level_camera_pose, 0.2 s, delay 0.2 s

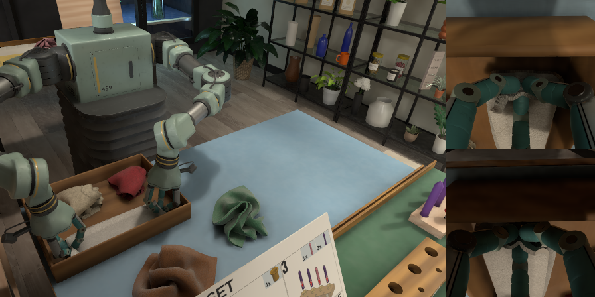R -339 683 574, 13 99 11, -13 -9 99, 5, tips 0 -12 145, 9 3 144, -10 5 145. L -140 684 726, -14 99 -10, 92 9 -39, 4, tips 0 10 144, 8 -5 144, -9 -5 144. Base. Camera 712, 3 54 84, 100 -6 0
R415671393513599511487491599005t500500500i500500500m500500500 L465671431486599490592509461004t500500500i500500500m500500500 B500500500

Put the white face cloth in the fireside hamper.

R415670393508599506486495599027t500491502i510508502m490507502 L466670432493600494592504462029t500511503i511493503m488493503
